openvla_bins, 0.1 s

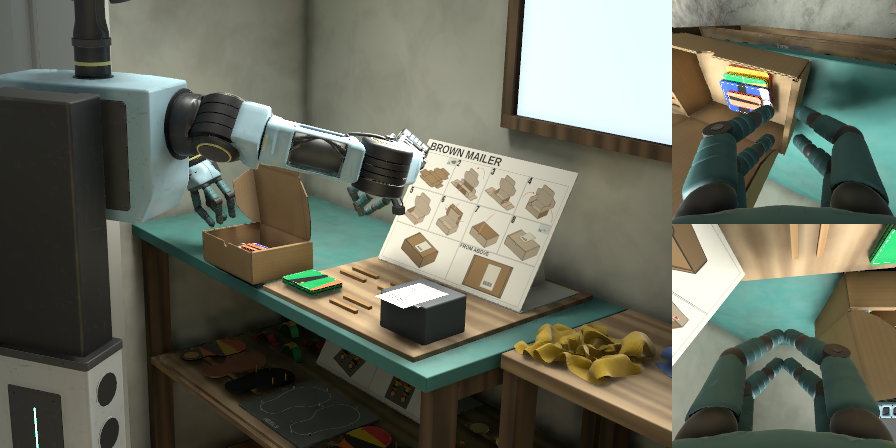R 58 -44 2085, -39 47 79, -85 16 -51, 0, tips 19 -7 131, 19 7 131, -19 7 132, -19 -7 132. L -266 -17 2210, 41 90 13, -60 16 79, 21, tips 18 19 131, 19 -18 131, -19 -18 131, -19 19 131. Base. Camera 1561, 2 -96 -28

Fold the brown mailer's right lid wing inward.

128 129 129 128 128 128 0 128 130 127 128 125 127 128 124 126 128 131 126 129 128 127 138 134 136 56 128 129 128 128 127 128 128 128 128 128 128 128 128 128 128
